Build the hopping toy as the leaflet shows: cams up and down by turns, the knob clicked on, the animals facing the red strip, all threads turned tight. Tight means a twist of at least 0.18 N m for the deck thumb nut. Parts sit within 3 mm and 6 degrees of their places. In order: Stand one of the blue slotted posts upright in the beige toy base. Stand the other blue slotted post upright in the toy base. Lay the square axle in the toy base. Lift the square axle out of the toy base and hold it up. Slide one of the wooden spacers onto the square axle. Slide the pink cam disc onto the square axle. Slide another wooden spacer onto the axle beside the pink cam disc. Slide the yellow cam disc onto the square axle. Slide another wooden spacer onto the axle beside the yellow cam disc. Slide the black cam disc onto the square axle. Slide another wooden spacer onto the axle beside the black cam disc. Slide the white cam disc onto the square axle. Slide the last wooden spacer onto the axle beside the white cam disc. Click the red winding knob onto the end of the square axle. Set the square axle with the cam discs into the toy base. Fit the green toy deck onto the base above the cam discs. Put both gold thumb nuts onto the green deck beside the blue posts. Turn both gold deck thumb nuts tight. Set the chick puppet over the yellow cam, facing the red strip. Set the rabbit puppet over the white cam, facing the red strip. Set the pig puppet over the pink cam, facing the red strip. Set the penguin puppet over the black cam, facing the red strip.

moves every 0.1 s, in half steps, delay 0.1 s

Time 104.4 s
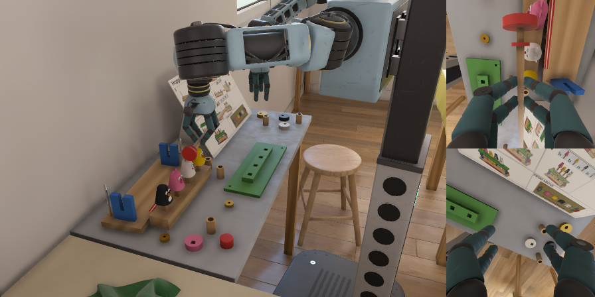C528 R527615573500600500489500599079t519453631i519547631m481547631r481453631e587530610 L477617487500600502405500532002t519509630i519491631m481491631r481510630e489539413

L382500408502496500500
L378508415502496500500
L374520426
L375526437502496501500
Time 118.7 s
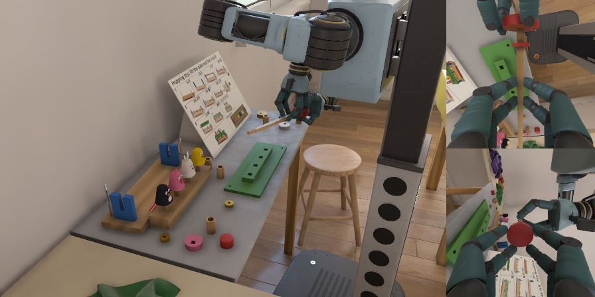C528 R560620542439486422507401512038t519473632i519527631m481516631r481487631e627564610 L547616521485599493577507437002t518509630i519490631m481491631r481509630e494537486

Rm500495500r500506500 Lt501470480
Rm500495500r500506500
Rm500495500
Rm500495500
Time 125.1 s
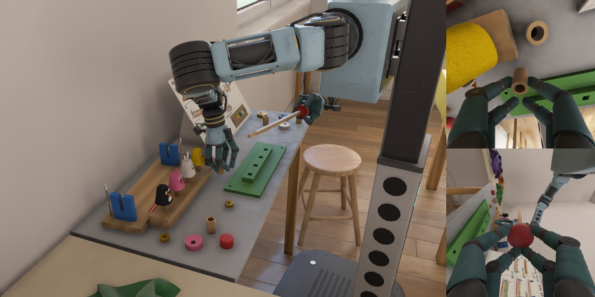C528 R560620542439486422507401512028t520478629i519522630m481505630r481497631e627564610 L495642493518598489560498580018t519516630i519482631m481490629r481511628e483551434

Ri502451461 L516428424558524450500
Ri502451461 L517436405574530440500
Ri502451461 L518438399584530442500
Ri502451461 L521436402592526446500
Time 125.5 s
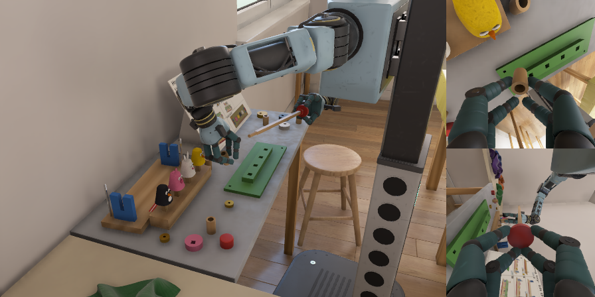C528 R560620542439486422507401512028t519478629i519522630m481506630r481497631e627564610 L498630481545588517564456563018t519516630i519482631m481490629r481510628e492549409

Ri502451461 L524432407597520451500
Ri502451461 L528428415600514456500
R502500500i502451461 L530428424597508461500
Ri502451461 L526440440581504469500
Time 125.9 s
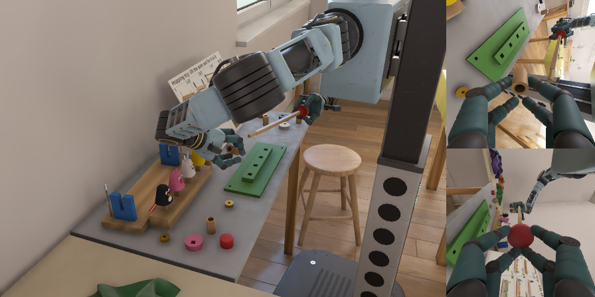C528 R560620542439486422507401512028t519478629i519522630m481506630r481497631e627564610 L504617466569551551550415517018t519516630i519482631m481490629r481510628e507548392

Ri502451461 L520456458561500479500
Ri502451461 L513474476536498487500
Ri502451461
Ri502451461
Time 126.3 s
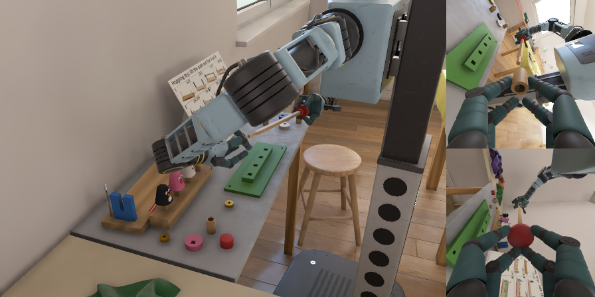C528 R560620541439486422507401512028t519478629i519522630m481506630r481497631e627564610 L507609460574523564540409487018t519516630i519482631m481490629r481510628e512547388

Ri502451461
Ri502451461
Ri502451461
Ri502451461
Ri502451461
Ri502451461
Ri502451461
Ri502451461
Ri502451461
Ri502451461
Ri502451461
Ri502451461
Ri502451461 L504500499
Ri502451461 L504500501
Rt499532485i502451460
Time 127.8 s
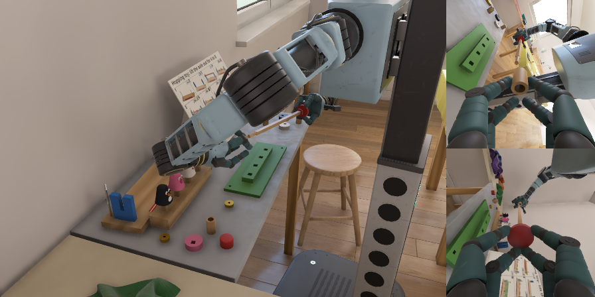C528 R560620541439486422507401512028t519478629i519522630m481506630r481497631e627564610 L507609459574522564539409486018t519516630i519482631m481490629r481510628e512547388

Ri502451460
Ri502451460
Ri502451460
Ri502451461
Ri502451461 L505500503
Ri502451460 L507504513502500500500
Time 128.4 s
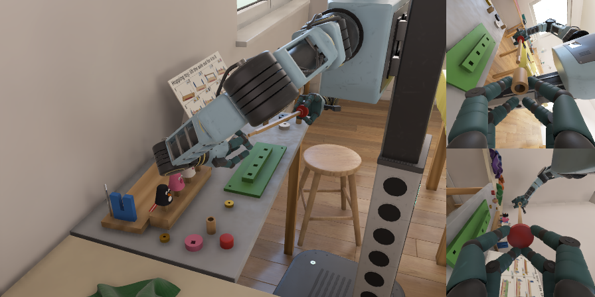C528 R560620541439486422507401512028t519478630i519522630m481505630r481497631e627564610 L507609460574522564539409486018t519516630i519482631m481490629r481510628e512547388

Ri502451460 L512508522
Ri502451460 L515512533502498500500
Ri502451460 L517510535502498500500
Ri502451460 L520508530
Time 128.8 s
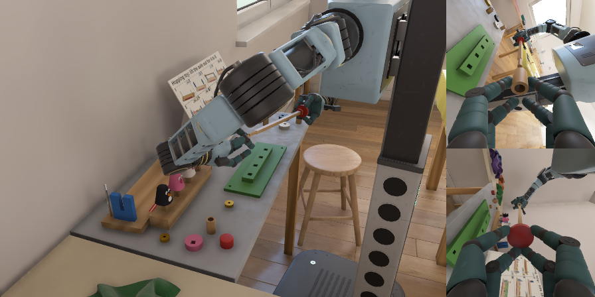C528 R560620541439486422507401512028t519478630i519522630m481505630r481497631e627564610 L509611464574521564539409485018t519516630i519482631m481490629r481510628e510548390

Ri502451460 L524504529
Ri502451460 L529504532
Ri502451460 L533504539
Ri502451460 L536506545
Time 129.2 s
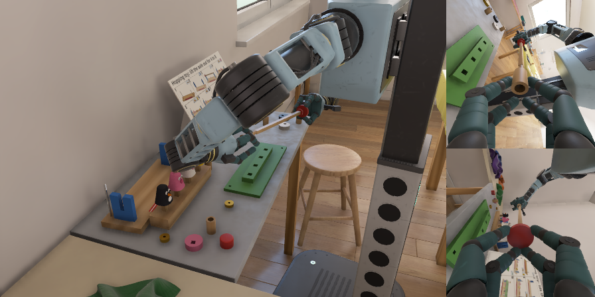C528 R560620541439486422507401512028t519478630i519522630m481505630r481497631e627564610 L513612470574520565539409484018t519516630i519482631m481490629r481510628e509549391

Ri502451460 L538506546
Ri502451460 L538506546
Ri502451460 L535504541
Ri502451460 L526504531e484502512
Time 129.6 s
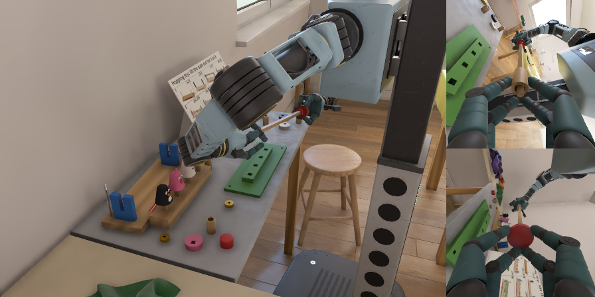C528 R560620541439486422507401512028t519478630i519522630m481505630r481497631e627564610 L519613478574520564539409484018t519516630i519482631m481490629r481510628e506551393

Ri502451460 L517502518
Ri502451460 L509500510
Ri502451460
Ri502451460
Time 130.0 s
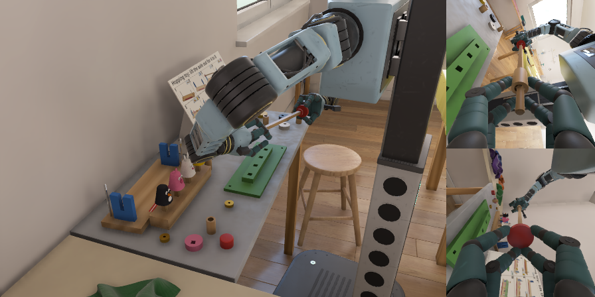C528 R560620542439486422507401512028t519478630i519522630m481505630r481497631e627564610 L522614482574520565539409484018t519516630i519482631m481490629r481510628e505551394

Ri502451460
Ri502451460
Ri502451460
Ri502451460
Ri502451460
Ri502451460 L500500498
Ri502451460
Ri502451460
Ri502451460
Ri502451460
Ri502451460 Lt500497499i500507498
Ri502451460 Lt500499500i500502499
Ri502451460 Lt500501500i500499500m500499500r500501500
Ri502451460 Lt500503500i500497500m500496500r500503500
Ri502451460 Lt500505500i500495500m500494500r500506500
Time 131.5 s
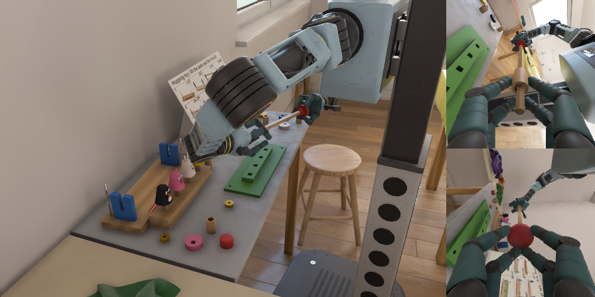C528 R560620541439486422507401512028t519478630i519522630m481505630r481497631e627564610 L522614482573521565539409485020t519517631i519481631m481490629r481510628e504551394

Ri502451460 Lt500509500i500492500m500488502r500512502
Ri502451460 Lt500506500i500495500m500489502r500511502
Ri503451460 Lm500491502r500509502
Ri503451460 Lt500501500
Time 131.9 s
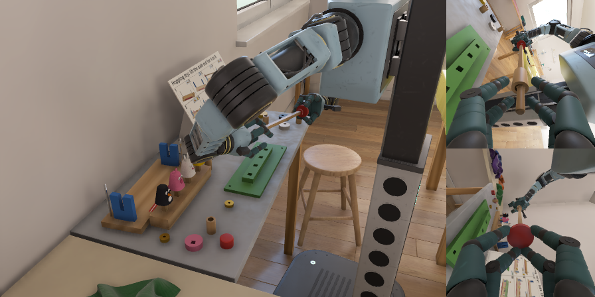C528 R560620541439486422507401512028t519478630i519522630m481505630r481497631e627564610 L522614482573521565539409485034t519525631i519474631m481480630r481520630e504551394

Ri503451460 Lm500497500
Ri503451460 Lt500506500i500495500m500492500r500508500
Ri503451460 L498498492t500507500i500493500m500492500r500509500
Ri503451460 L489496482m500493500
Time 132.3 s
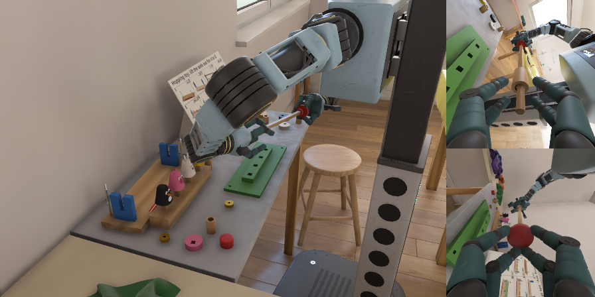C528 R560620541439486422507401512028t519478630i519522630m481505630r481497631e627564610 L522614482573521565539409485038t519527631i519473631m481474631r481526631e504551394

Ri503451460 L474494461
Ri503451460 L457494443498500500500
Ri503451460 L446498425482496501500
Ri503451460 L439508414459490500500
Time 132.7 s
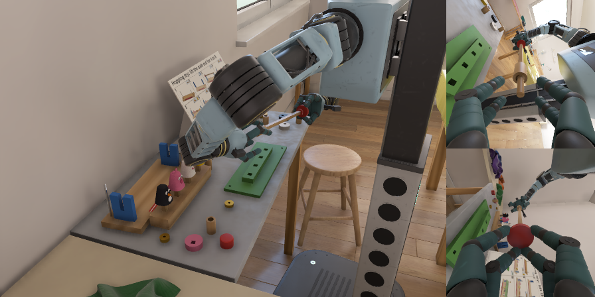C528 R560620542439486422507401512028t519478630i519522630m481505630r481497631e627564610 L517613476573521565539409485049t519532631i519467631m481467631r481533631e507550392

Ri503451460 L437520406430480499500
Ri503451460 L437534405407470501500
Ri503451460 L435544405396458504500
Ri503451460 L431550408393448508500
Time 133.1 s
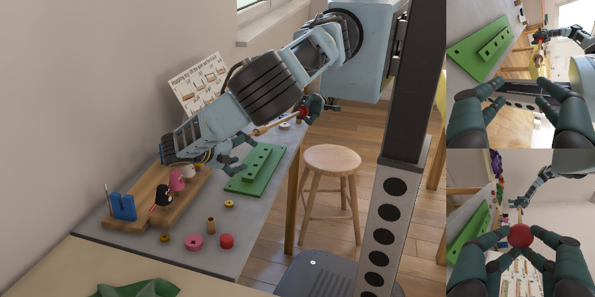C528 R560620541439486422507401512028t519478630i519522630m481505630r481497631e627564610 L506617460567543561538410521049t519533631i519467631m481467631r481533631e515546387

Ri503451459 L430554410396438512500e536486481
Ri503451459 L429556413401430517500e531490482
Ri503451459 L429556415409424523500e527492485
Ri503451460 L431556414417420529500
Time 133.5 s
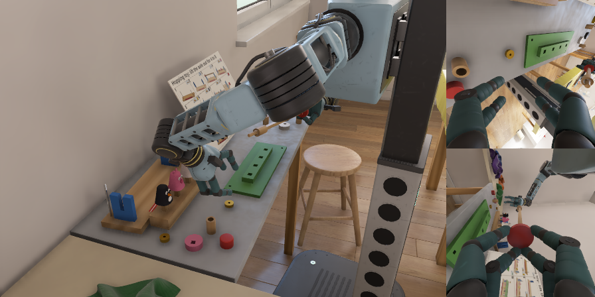C528 R560620541439486422507401512028t519478630i519522630m481505630r481497631e627564610 L494627444546578541523444580049t519533631i519467631m481467631r481533631e521544383

Ri503451460 L435556415424416536500
Ri503451460 L438554417434416541500
Ri503451459 L450542432450428539500
Ri503451459 L463530452465448532500
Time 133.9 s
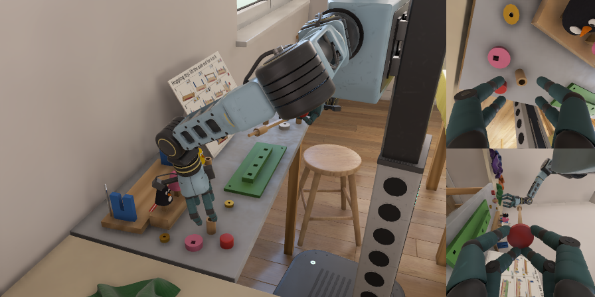C528 R560620541439486422507401512028t519478630i519522630m481505630r481497631e627564610 L482637428516598514482489598049t519533631i519467631m481467631r481533631e524542382

Ri503451459 L481516472480470519500
Ri503451459
Ri503451459 L499502496497496505500
Ri503451459
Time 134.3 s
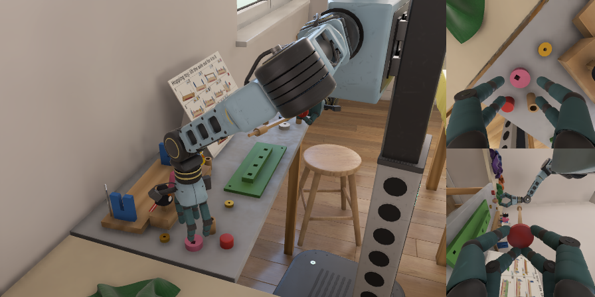C528 R560620541439486422507401512028t519478630i519522630m481505630r481497631e627564610 L476642421501600501460500592049t519533631i519467631m481467631r481533631e524541382

Ri503451459
Ri503451459
Ri503451459
Ri503451459
Ri503451459
Ri503451459
Ri503451459
Ri503451459 L502500501
Ri503451459 L502510500
Rt499532485i503451459 L502524500
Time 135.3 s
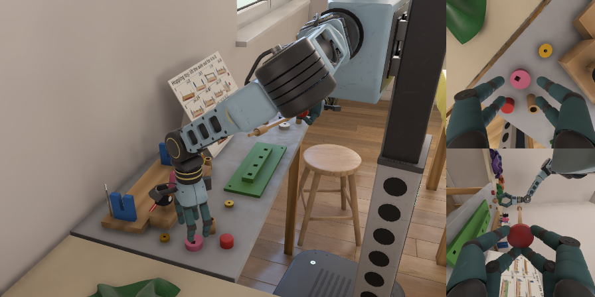C528 R560620541439486422507401512028t519478630i519522630m481505630r481497631e627564610 L476642421500600500460500592049t519533631i519467631m481467631r481533631e524541382

Ri503451459 L502538500
Ri503451459 L502548500
Ri503451459 L501546498
Ri503451459 L501538498t500494500i500506500m500506500r500494500
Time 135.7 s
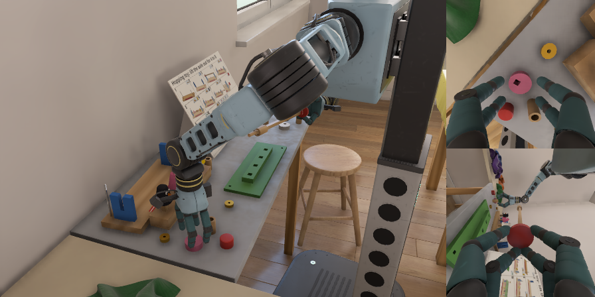C528 R560620541439486422507401512028t519478630i519522630m481505630r481497631e627564610 L476648421500600500460500592049t519533631i519467631m481467631r481533631e520543383

Ri503451459 L502524500t500488500i500512500m500512500r500488500
Ri503451459 Lt500488500i500512500m500512500r500488500
Ri503451459 Lt500499500i500502500m500502500r500498500
Ri503451459 Lt500495499i500509498m500509498r500491498
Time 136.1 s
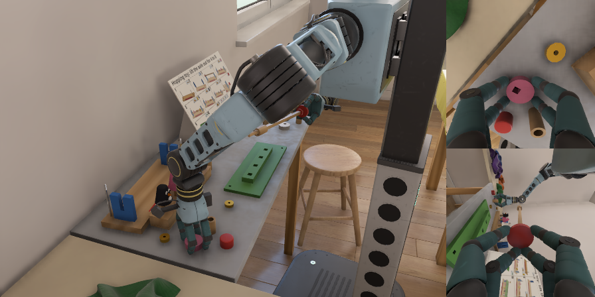C528 R560620541439486422507401512028t519478630i519522630m481505630r481497631e627564610 L476653421500600500460500592030t519523631i519476631m481476631r481524631e517544385

Ri503451459 Lt500491497i500514496m500514496r500487496
Ri503451459 L502496500i500514496m500514496r500486496
Ri503451459 L502486500
Ri503451459 L502472500t499492498i500513496m500512496r500488496
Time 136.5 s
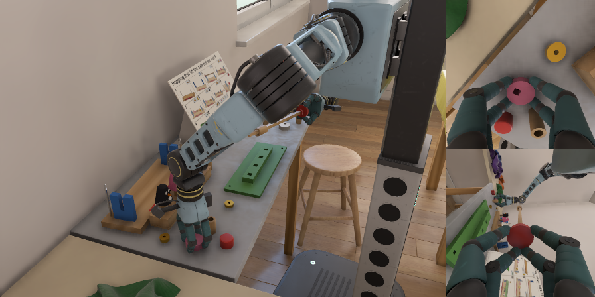C528 R560620541439486422507401512028t519478630i519522630m481505630r481497631e627564610 L476653421500600500460500592024t519520630i519480630m481480630r481520630e517544385

Ri503451459 L503452503r500488496
Ri503451459 L505434513505502497500m500513496r500487496e533488483
Ri503451459 L518426539526510481500t499491497i500514495m500514495r500486495e533492485
Ri503451459 L527424567549520465500t500490497i500516494m500516494r500484495e520500491
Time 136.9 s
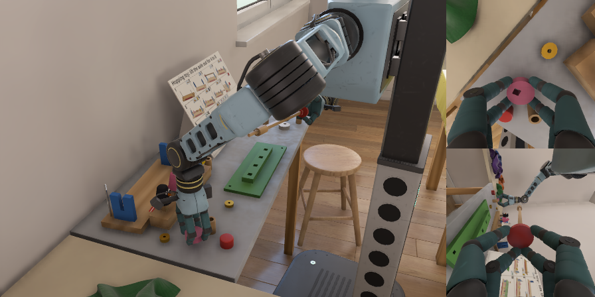C528 R560620541439486422507401512028t519478630i519522630m481505630r481497631e627564610 L477646422500600501460500592024t519520630i519480630m481480630r481520630e521542383

Ri503451459 L538426587567528456500i500517494m500517494r500484494
Ri503451459 L542426595577530454500
Ri503451459 L550424593584528456500m500516494
Ri503451459 L557420589586526458500
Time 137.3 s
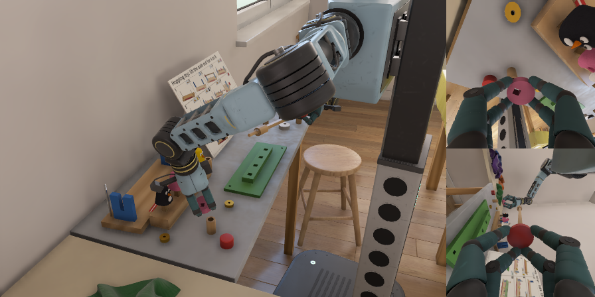C528 R560620541439486422507401512028t519478630i519522630m481505630r481497631e627564610 L483633435525592531471476593023t520520630i519480630m481481630r481520630e524543382

Ri503451459 L564418581587522462500
Ri503451459 L571420577588520463500
Ri503451459 L572424575588516465500
Ri503451459 L572430573585512468500
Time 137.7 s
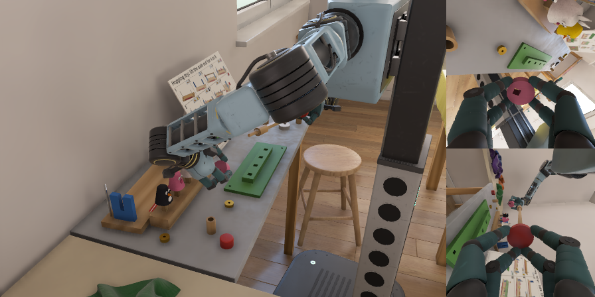C528 R560620541439486422507401512028t519478630i519522630m481505630r481497631e627564610 L494618451550558565473439575023t520520630i519480630m481481630r481520630e521544383

Ri503451459 L556444560570508474500
Ri503451459 L542462543551504481500
Ri503451459 L522480523530500488500
Ri503451459
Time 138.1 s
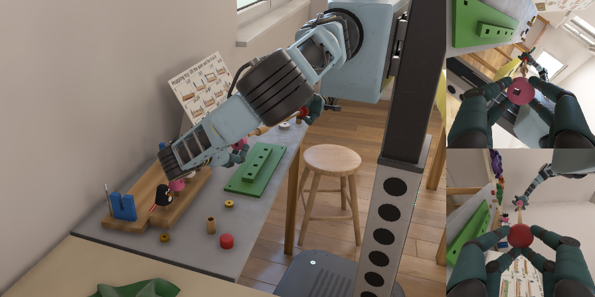C528 R560620541439486422507401512028t519478630i519522630m481505630r481497631e627564610 L504607462560517578466417545023t520520630i519480630m481481630r481519630e516546386

Ri503451459
Ri503451459 L504498499
Ri503451459
Ri503451459
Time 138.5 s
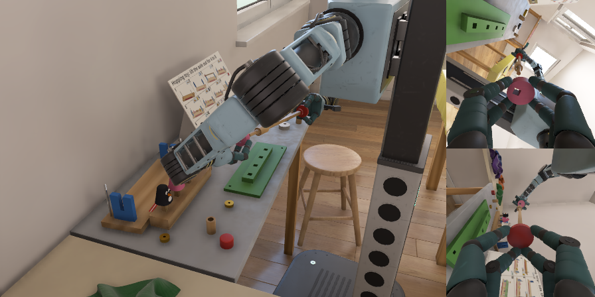C528 R560620541439486422507401512028t519478630i519522630m481505630r481497631e627564610 L506606464560511579464416540023t520520630i519480630m481481630r481519630e515547386

Ri503451459
Ri503451459
Ri503451459 Lt498490496i501517493m501515494r501484494
Ri503451459
Ri503451459
Ri503451459
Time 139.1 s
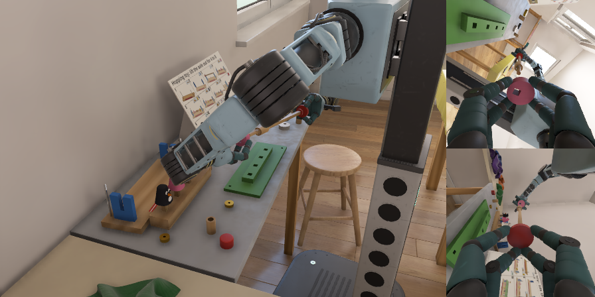C528 R560620541439486422507401512028t519478630i519522630m481505630r481497631e627564610 L506606464560511579463416540023t519520630i519480630m481481630r481520630e515547386

Ri503451459
Ri503451459
Ri503451459
Rt499532486i503451459 L504498501t499490497i501517494m501516494r501484494
Ri503451458
Rt499532485i503452458
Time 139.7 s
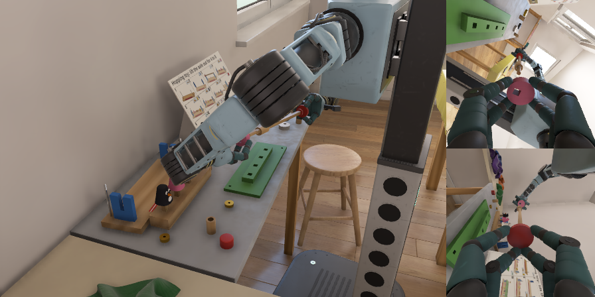C528 R560620541439486422507401512028t519478630i519522630m481505630r481497631e627564610 L506606464560511579463416540023t519520630i519480630m481481630r481520630e515547386

Ri504452459
Ri504452459
Ri504452459
Ri504452459
Ri504452459 L505500503500502502500i501517494m501516494r501484494
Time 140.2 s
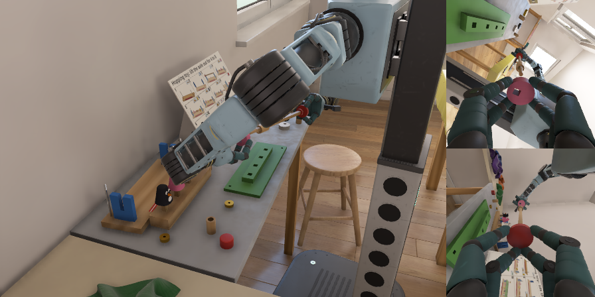C528 R560620541439486422507401512028t519477630i519521629m481505630r481496631e627564610 L506606464560511579463416540023t519520630i519480630m481481630r481520630e515547386

Ri504452459 L506500509501502506500i501517494m501516494r501484494
Ri504452459 L510500522504502509500i501517494m501516494r501484494
Ri504452459 L516500537506502515500i501517494m501516494r501484494
Ri504452459 L519500543506504515500i501517494m501516494r501484494
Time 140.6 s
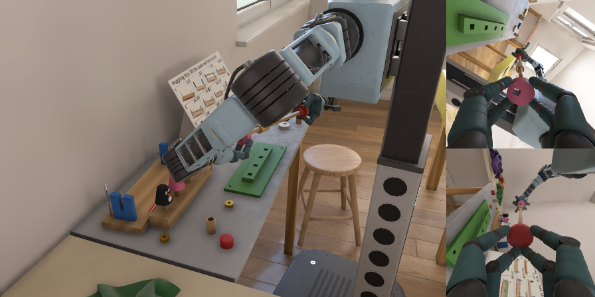C528 R560620541439486422507401512028t519477630i519521629m481505630r481496631e627564610 L507606466561512579467414539023t519520630i519480630m481481630r481520630e515547386

Ri504452459 L520500538505502513500i501517494m501516494r501484494
Ri504452459 L518502531i501517494m501516494r501484494
Ri504452459 L518502522501500504500i501517494m501516494r501484494
Ri504452459 L520504524i501517494m501516494r501484494
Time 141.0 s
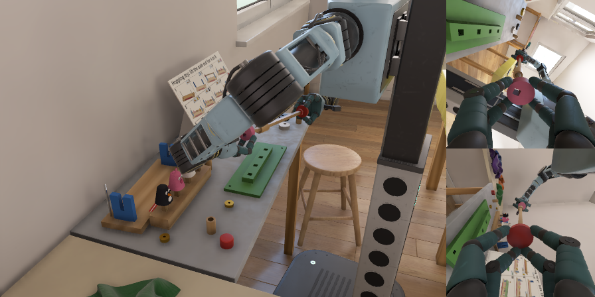C528 R560620542439486422507401512028t519477630i519521629m481505630r481496631e627564610 L510607473561514578474411537023t519520630i519480630m481481630r481520630e513547387

Ri504452459 L526504531i501517494m501516494r501484494
Ri504452459 L532506537i501517494m501516494r501484494
Ri504452459 L535506539i501517494m501516494r501484494
Ri504452459 L532506535i501517494m501516494r501484494
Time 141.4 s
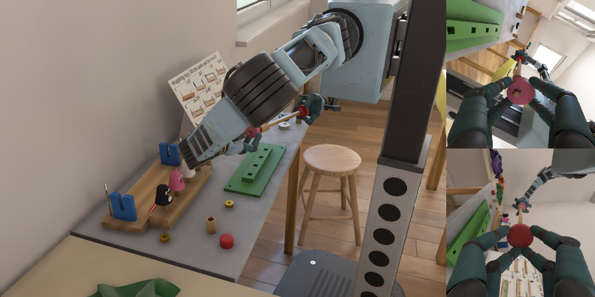C528 R560620541439486422507401512028t519477630i519521629m481505630r481496631e627564610 L514608479561514578474411537023t519520630i519480630m481481630r481520630e512548388

Ri504452459 L523504527i501517494m501516494r501484494
Ri504452459 L515502517i501517494m501516494r501484494
Ri504452459 L508500506i501517493m501516494r501484494
Ri504452459 Li502517493m502516494r502484494
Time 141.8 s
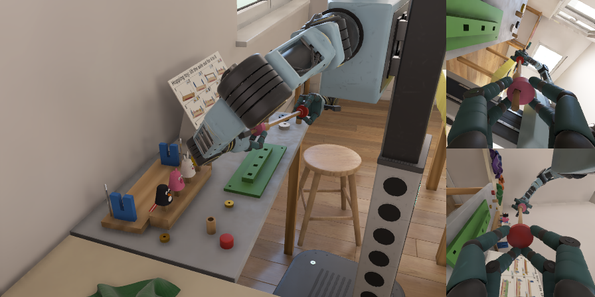C528 R560620541439486422507401512028t519477630i519521629m481505630r481496631e627564610 L518609483561514578474411537023t519520630i519480630m481481630r481520630e510549390

Ri504452459 Li502517494m502516494r502484494
Ri504452459 Li502517494m502516494r502484494
Ri504452460 Li502517494m502516494r502484494
Ri504452460 Li502517494m502516494r502484494
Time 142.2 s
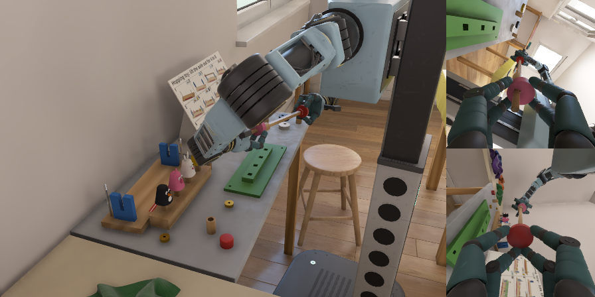C528 R560620541439486422507401512028t519477630i519521629m481505630r481496631e627564610 L518609483561515578474411537023t519520630i519480630m481481630r481520630e510549390

Ri504452460 Lt499493498i501513496m501512496r501488496
Ri504452459 Lt500498500i500504499m500504499r500496499
Ri504452460 Lt500501500i500499500m500499500r500501500
Ri504452460 Lt500503500i500497500m500497500r500503500
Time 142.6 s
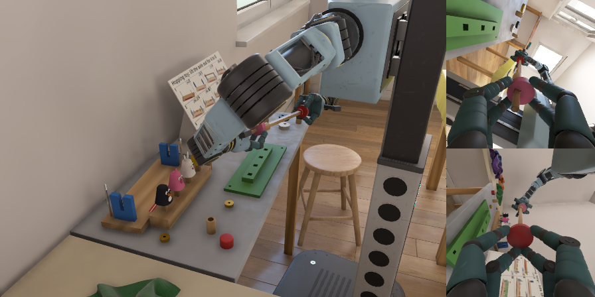C528 R560620541439486422507401512028t519477630i519521629m481505630r481496631e627564610 L518609483561515578474411537025t519521630i519479631m481480630r481520630e510549390

Ri504452460 Lt500505500i500496500m500495500r500505500
Ri504452460 Lt499512500i500489500m500488500r500512500
Ri504452460 Li500489500m500488500
Ri504452460 Lt499506500i500493500m500492500r500507500
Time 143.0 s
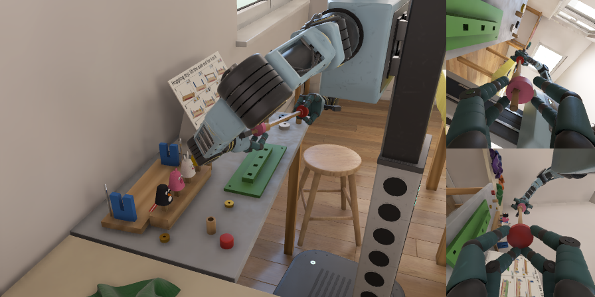C528 R560620541439486422507401512028t519477630i519521629m481505630r481496631e627564610 L518609483561515578474411537041t519530630i519472631m481472631r481528631e510549390

Ri504452460
Ri504452460 Lt500500501r500501501
Ri504452460
Ri504452460 L496498493
Ri504452460 L489496482
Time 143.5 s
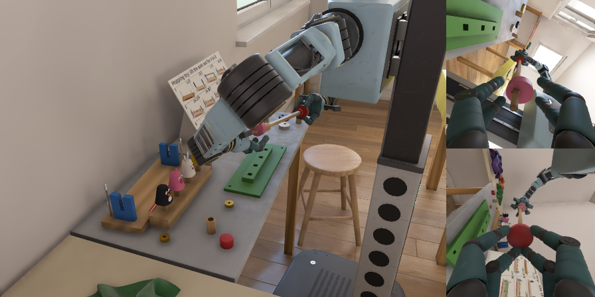C528 R560620541439486422507401512028t519477630i519521630m481505630r481496631e627564610 L518609483561515578474411537049t518533631i519468631m481467631r481533631e510549390

Ri504452460 L474492463
Ri504452460 L461492450498500500500t500495500i500505501m500505501r500495500
Ri504452460 L447498454483500498500
Ri504452460 L443508471463498493500t500495500i500505500r500495500
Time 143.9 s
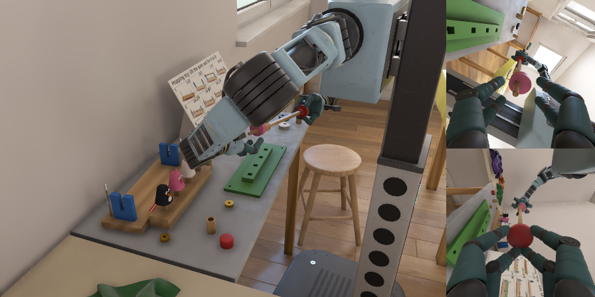C528 R560620541439486422507401512028t519477630i519521629m481505630r481496631e627564610 L512608477561516578474411538045t518531631i519469631m481469631r481531631e512548388

Ri504452460 L444526508434492490500t500498500i500502500m500502500
Ri504452460 L449540542410482488500t500494499i500508498m500508498r500492498
Ri504452460 L455548565396472489500t500499500i500501500m500502500r500498500
Ri504452460 L460548578393462492500m500501500e437502551
